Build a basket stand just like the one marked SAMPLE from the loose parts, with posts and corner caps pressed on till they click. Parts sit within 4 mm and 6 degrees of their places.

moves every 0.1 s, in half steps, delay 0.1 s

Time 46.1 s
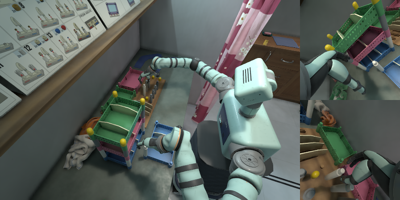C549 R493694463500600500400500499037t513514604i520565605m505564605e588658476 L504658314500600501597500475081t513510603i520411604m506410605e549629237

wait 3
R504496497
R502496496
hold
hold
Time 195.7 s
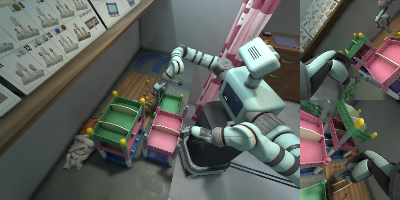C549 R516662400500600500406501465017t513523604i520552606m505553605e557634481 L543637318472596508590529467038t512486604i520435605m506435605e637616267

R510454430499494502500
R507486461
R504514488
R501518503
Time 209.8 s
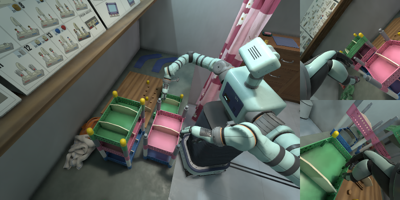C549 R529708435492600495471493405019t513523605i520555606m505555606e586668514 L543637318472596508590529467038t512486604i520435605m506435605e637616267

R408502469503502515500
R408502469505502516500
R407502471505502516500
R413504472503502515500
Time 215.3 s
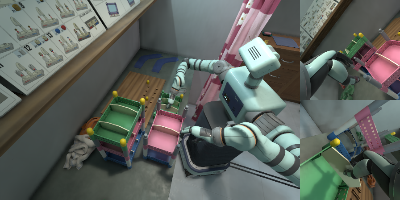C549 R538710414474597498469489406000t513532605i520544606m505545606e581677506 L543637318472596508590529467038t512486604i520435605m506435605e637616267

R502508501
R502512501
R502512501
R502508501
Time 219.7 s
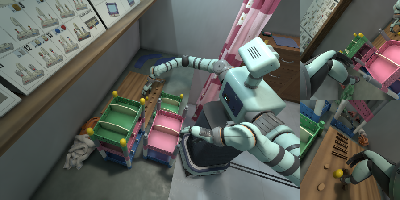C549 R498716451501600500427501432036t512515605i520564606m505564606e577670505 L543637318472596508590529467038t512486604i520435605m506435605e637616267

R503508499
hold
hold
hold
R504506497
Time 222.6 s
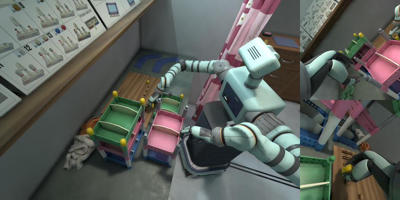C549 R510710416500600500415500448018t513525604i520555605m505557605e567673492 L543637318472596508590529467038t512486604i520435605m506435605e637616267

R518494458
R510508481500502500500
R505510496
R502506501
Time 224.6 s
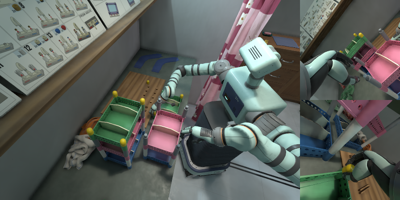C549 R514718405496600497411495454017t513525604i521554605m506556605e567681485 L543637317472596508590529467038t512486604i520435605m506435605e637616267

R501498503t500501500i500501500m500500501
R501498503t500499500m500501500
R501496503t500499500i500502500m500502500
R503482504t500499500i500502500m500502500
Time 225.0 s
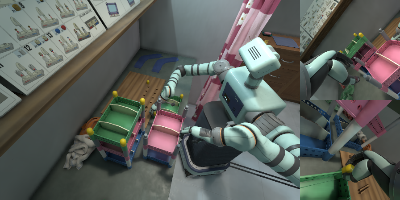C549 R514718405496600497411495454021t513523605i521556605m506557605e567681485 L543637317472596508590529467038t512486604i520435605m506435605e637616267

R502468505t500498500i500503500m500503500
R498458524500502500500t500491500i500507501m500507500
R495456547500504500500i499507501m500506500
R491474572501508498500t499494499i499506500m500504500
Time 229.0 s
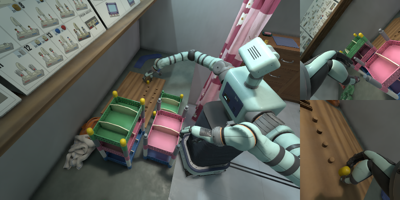C549 R500725501500600500401500487034t512516605i520563606m506563605e593665519 L543637318472596508590529467038t512486604i520435605m506435605e637616267

R503508499t500506500i500494500m500495500
Rt500506500i500494500m500495500
Rt500505500i500494500m500495500
Rt500500499i500496500m500495500
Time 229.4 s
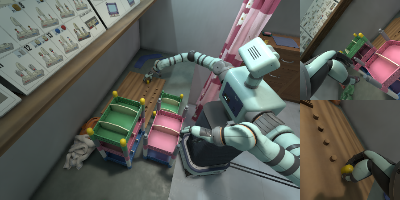C549 R500727501500600500401500487022t513522605i520556606m506557605e593667519 L543637318472596508590529467038t512486604i520435605m506435605e637616267

Rt500503499i500498499m500499500
Rt501509498i500496499m500498499
R503494499t502515496i499495498m499497498
R503482499t502515496i499494498m499495498
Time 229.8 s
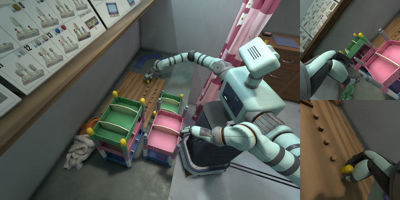C549 R500727501500600500401500487020t513523605i520555606m506556605e593667519 L543637318472596508590529467038t512486604i520435605m506435605e637616267

R506468497i499493498
R520450479t501512497i499492498m500494498
R535438460
R549448442
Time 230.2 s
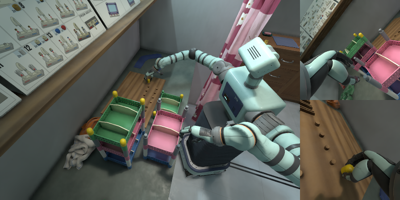C549 R502720498499600500401500487018t513524604i520555605m505555605e595662521 L543637318472596508590529467038t512486604i520435605m506435605e637616267

R561466428
R566476424
R566478424
R566478424
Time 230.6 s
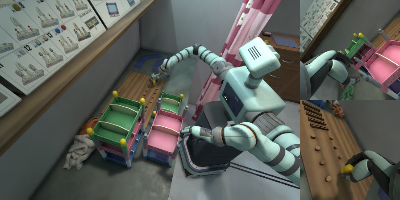C549 R515713482499600501401499487018t513524604i520555605m505555605e600654524 L543637318472596508590529467038t512486604i520435605m506435605e637616267

R566478424
R561476428
R554480438
R536494458
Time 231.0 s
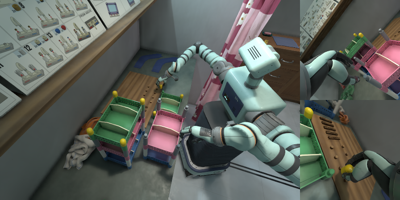C549 R529708467499600500401499487018t513524604i520555605m505555605e601651525 L543637318472596508590529467038t512486604i520435605m506435605e637616267

R518508480
R508510493
R504508500
hold
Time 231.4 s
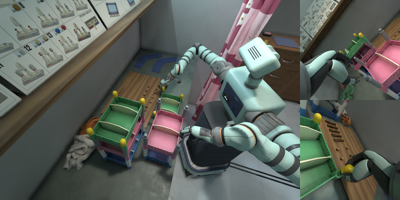C549 R532710462500600500401500487018t513524604i520555605m505555605e600653524 L543637318472596508590529467038t512486604i520435605m506435605e637616267

hold
hold
R502502501497502501500t501518494i498490497m500493497
R502506501495502504500t502519494m500492497
R502512501t502520494
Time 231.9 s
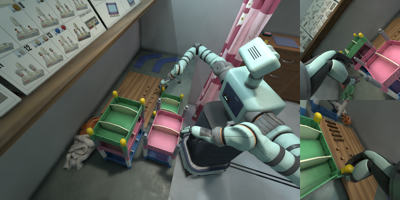C549 R532711463500600499401499487018t512524604i520555605m505555605e601653524 L543637318472596508590529467038t512486604i520435605m506435605e637616267

R504518502498500504500i498489497
R502522501
R502524501
R502526501
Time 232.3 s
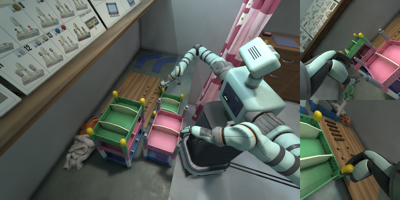C549 R532714463497600497401497488018t512524605i520555606m505555605e602656525 L543637318472596508590529467038t512486604i520435605m506435605e637616267

R500518500
R502512501
hold
hold
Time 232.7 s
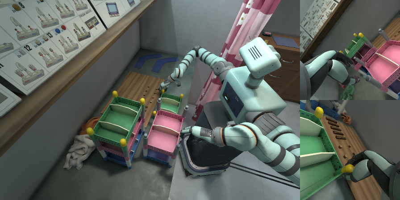C549 R532718462496600497401496487017t512524605i520554606m505555605e602659524 L543637318472596508590529467038t512486604i520435605m506435605e637616267

R501506503 L500492516499498497500
R501504503 L503488533499496497500i500501500m500501500
R501502503 L506498565498490495500
R501500503 L510510592498486490500
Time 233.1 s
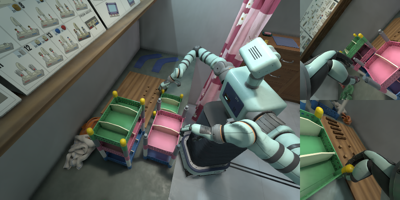C549 R532718462497600497401496487018t512524605i520554606m505555605e602659524 L543636321473596507591528468038t512486604i520435605m506435605e635614268

L511516606499486488500
L512516609499486488500e429448548
L512518609499484488500e428440563
L512518609499484488500e427440577
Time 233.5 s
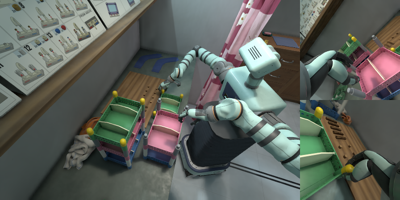C549 R532718463497600497401497488018t512524605i520554606m505555605e602659524 L546640342481598503596520478038t512486604i520436605m506436605e621605276

L512518609501484489500e430444588
L512518609501484489500
L512520609499484488500
L512528604499484488500
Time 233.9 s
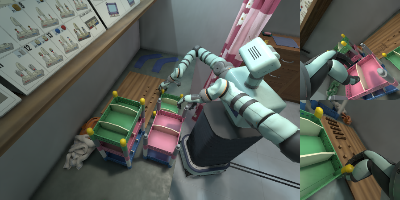C549 R532718463497600497401497487018t512524605i520554606m505555605e602658524 L548644366489599501599511490038t512486604i520436605m506436605e606592295

L510544596501486489500
L509560584502488492500
L507578563501492494500
L507594542503494495500
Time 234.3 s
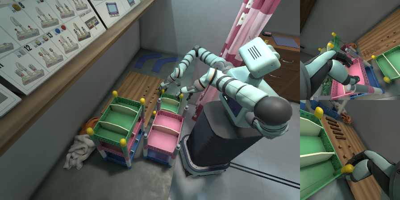C549 R532718463497600497401496487018t512524605i520554606m505555605e602659524 L551655388498600499600502502038t512486604i520436605m506436605e595587320

L504602522
L502604505
L501606498
L503606499500500500500
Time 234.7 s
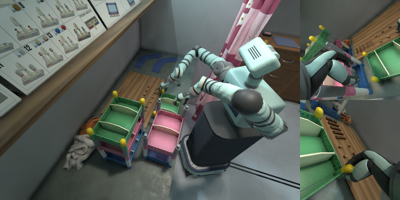C549 R532718463497600497401496487018t512524605i520555606m505555605e602658524 L551677394500600500600500505038t512486604i520436605m506436605e585594332

L503602499
L501594498
L501568498
L502542496
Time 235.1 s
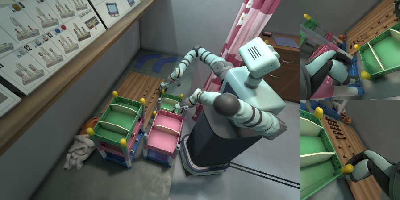C549 R532718463497600497401496487018t512524605i520555606m505555605e602658524 L551700394501600499600499505038t512486604i520436605m506436605e576608339

L502522496
L503510499
hold
L500500500
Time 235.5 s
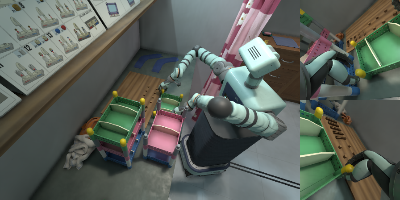C549 R532718463497600497401496487018t512524605i520554606m505555605e602658524 L552707394500600500600500505038t512486604i520436605m506436605e573613340

hold
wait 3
L501496498
hold
L501498498
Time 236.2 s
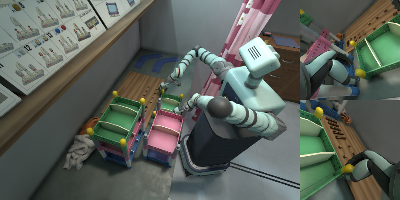C549 R532718463497600497401496487018t512524605i520554606m505555605e602658524 L551707394500600500600500505038t512486604i520436605m506436605e573613340

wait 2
L503506499
L504518497
L502530496
L501538498t500497500i500502500m500502500
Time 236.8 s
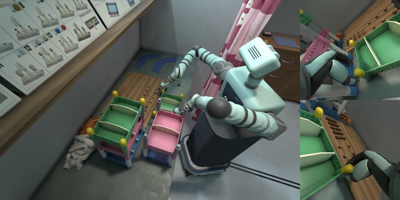C549 R532718463497600497401496487018t512524605i520555606m505555605e602658524 L552710393500600500600500505038t512486604i520436605m506436605e572615340

L503532499502502501500t500495500i500505500m500504500
L503520499m500504500
L503510499t500496500i500505500m500504500
Lt500496500i500504500m500504500
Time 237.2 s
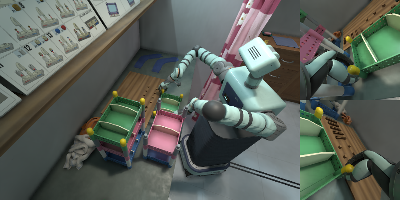C549 R532718463497600497401496487018t512524605i520554606m505555605e602658524 L552717393500600500600500504031t513482604i520440605m506439605e570621341

L501498498i500505500m500504500
Lt500496500i500505500m500504500
Lt500496500i500501500m500504500
Lt500496500i500499500m500505500
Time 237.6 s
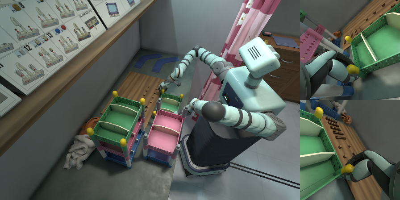C549 R532718463497600497401496487018t512524605i520554606m505555605e602658524 L552717393500600500600500504022t513478604i520444606m506444605e570621341

R502498501 L503496499t500497499i500503499m499501499
R502488501 L503486499t501491497i499507498m499504498
R502474501 L501474498t501489497i499508498m499505498
R503448499 L501450498
R504426497 L504430497t500489497i499508498m500505498
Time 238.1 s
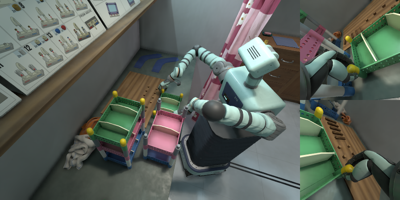C549 R532716463497600497401497488018t512524605i520555606m505555605e602656525 L551715394500600500600500504019t513477604i520444605m505445605e571619341

R504412497 L505416498t501488497i499509498
R504404497 L504406497t501487496m500505498
R503402499 L501404498t501485496i498509498m500506498
R501402498 L503406499t501484495i498509497
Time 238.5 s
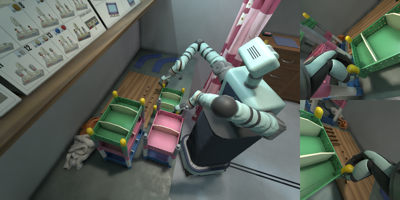C549 R532698463497600497401497488018t512524605i520555606m505555605e603643525 L551697393500600501600500504018t513477604i521445605m505446604e577606336

R501402498 L503404499t501483495i498511497m500507498
R503402499 L501404498
R503402499 L501406498
R503402499 L503406499
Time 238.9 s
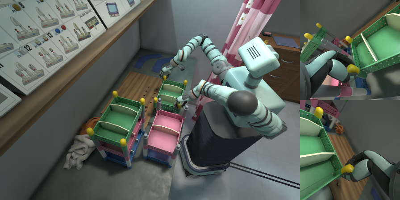C549 R532678463497600497401497488018t512524605i520555606m505555605e605632524 L551677393500600501600500504018t513476604i521446606m505446605e585594331

R503402499 L503404499
R502402496 L504404497
R503404495 L503406495
R500406491 L500408491
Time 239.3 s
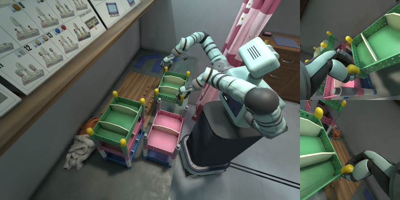C549 R532657463497600497401497488018t512524605i520555606m505555605e604628523 L552656393500600501600500504018t513476604i521446606m505446605e594586326

R499410477 L496410478
R496416461 L494418460
R490432438 L492434439
R488452421 L490452422
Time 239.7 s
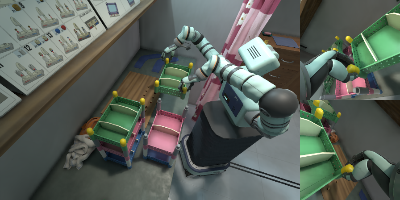C549 R531638459497600497401497488018t512524605i520555606m505555605e592629518 L550637389500600500600500504018t513476604i521446606m505446605e601582319

R488472412 L485474413
R487486409 L485490410
R487496409 L487498409
R487502409i498488495 L487500409
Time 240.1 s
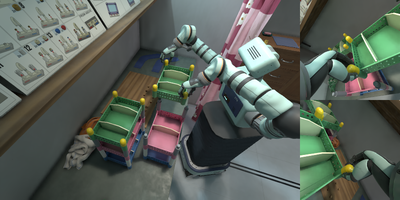C549 R528632440497600498401497488018t512524605i520555606m505555605e575625505 L547631371500600501600500504018t513476604i521446606m505446605e606586304

R487502409e446498430 L487502409
R487502409e449500425 L487502409
R486504411e456502425 L485502410
R486504411 L485502410
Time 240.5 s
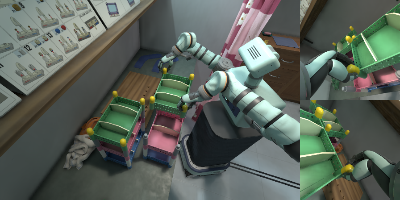C549 R524633420497600498401497488018t512524605i520555605m505555605e564623489 L543632351500600501600500504018t513476604i521446606m505446605e611593290

R486502411 L486502411
R486504411 L488502412
R487504418 L488502416
R490502429e483508430 L490502426
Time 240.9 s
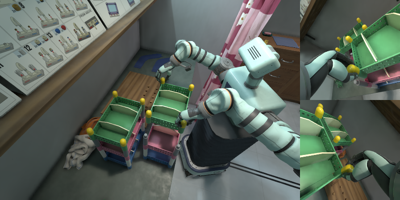C549 R520634400497600498401497488018t512524605i519555605m505555605e557621471 L539634330500600501600500504018t513476604i521446606m505446605e617601280

R492504451e487514448 L493502449e511514488
R496508473 L496504473
R499506493 L499504493
R501506503 L504504502
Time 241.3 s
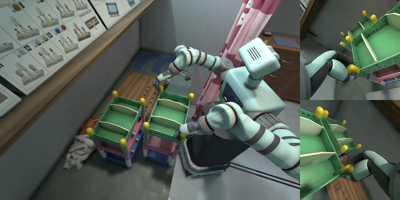C549 R518636387497600498401497488018t512524605i519555605m505555605e555622459 L537635317500600501600500504018t513476604i521446606m505446605e621605276

hold
hold
L502496501
hold
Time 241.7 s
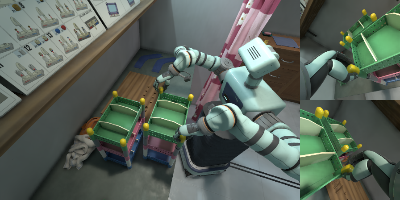C549 R518637387497600498401497488018t512524605i519555605m505555605e554623459 L537636317500600501600500504018t513476604i521446606m505446605e621606276

Lt500483495i497511496
hold
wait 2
R503502506 L503502504
R504510509499502502500 L503510506
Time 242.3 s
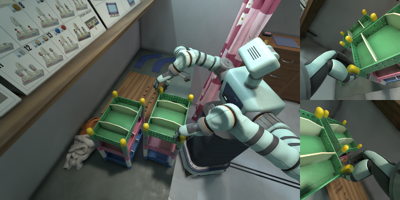C549 R518637387497600498401497488018t512524605i519555605m505555605e554623459 L537637317500600501600500504018t512477604i520446605m505446605e621606276

R502518508 L502516505498502499500
R502520505 L503520504
R503520504 L504520502
R503518504 L504518502
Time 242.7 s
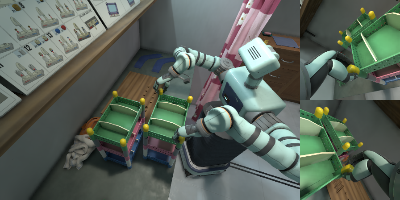C549 R518642388496600497401496488018t512524605i520555605m505555605e554626461 L537641318500600500600500503018t512477604i520446605m505446605e620607275

R503512504 L502512501
R503504504 L504504502
L504498502
hold
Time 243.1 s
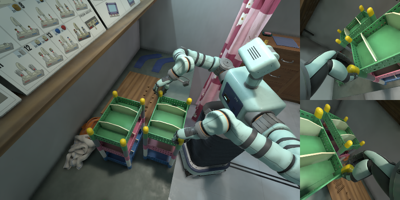C549 R518645388496600497401496488018t512524605i520555605m505555605e553627462 L537644318500600500600500503018t512477604i520446605m505446605e620608275

hold
Rt501510498i499494499m500496499 Lt500491498i499506499m500503499
R503496504t500501500i500499500m500499500 Lt500499500i500500501m500501500
Rt500499500i500501500m500501500 Lt500501500i500499500m500499500
Rt500499500i500501500m500502500 Lt500502500i500499500m500498500
Rt500498500i500502500m500502500 Lt500502500i500498499m500498500
Rt500498500i500503500m500503500 Lt500502500i500497500m500497500
Rt500490499i499509499m500508499 Lt500507500i500491499m500491500
R504494502t500492500i500508500m500506500 L503494504i500493500m500492500
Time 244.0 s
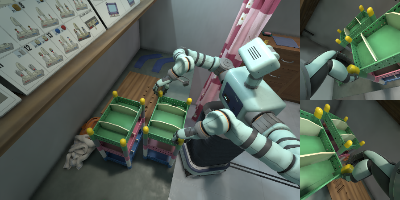C549 R518645388496600497401496488024t512521605i520558606m505558605e554627462 L537644318500600500600500503024t512479605i520442606m505444605e620608275

R504484502t500494500i500504500 L503484504t500505500
R501470503t500499500 L504468502i500499500
R501446503 L504444502
R504426502e509462480 L502424501
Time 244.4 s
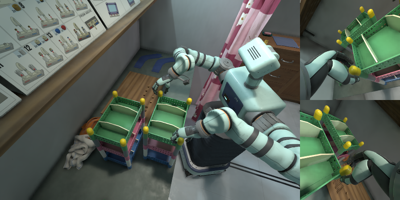C549 R518642388496600497401496488037t512514605i520565605m506564605e554625461 L537641318500600500600500503037t512485605i520436606m505436605e620607275

R504412502e511458476 L504412502e494484511
R503408504e514456474 L503410504t500502500i500498500m500498500e492472523
R503418504 L501418503t500506500i500493500m500494500
R503432504t500498500i500502500m500502500 L503430504
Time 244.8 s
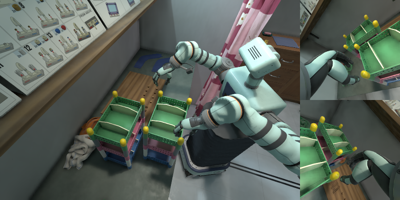C549 R518624388497600497401496488037t512515605i520564605m506564605e557616457 L537624318500600500600500503038t512486605i520436605m505435605e619602279

R502458501t500493500i500506500m500507500 L503456504
R502482501i500506500 L504482502
L502496501
R504500502 L501500503
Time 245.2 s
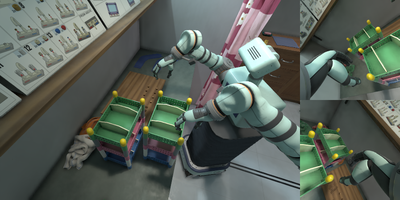C549 R518615388497600497401496488046t512510605i520569605m506569605e559610454 L537614318500600500600500503049t512491605i520429605m505430605e619598282

hold
L503498504
R503498504
hold
hold
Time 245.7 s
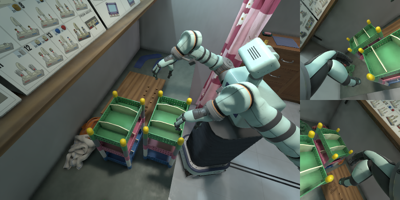C549 R518615388496600497401496488050t512508605i520570605m506571605e559610454 L537614318500600500600500503049t512491605i520429605m505430605e619598282

hold
R503498504 L503496504
R503498506 L503496506
hold
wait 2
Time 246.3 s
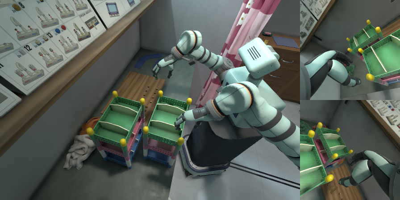C549 R518615388496600497401496488050t512508605i520570605m506571605e559610455 L537614318500600500600500503049t512491605i520429605m505430605e618598282

hold
hold
hold
hold
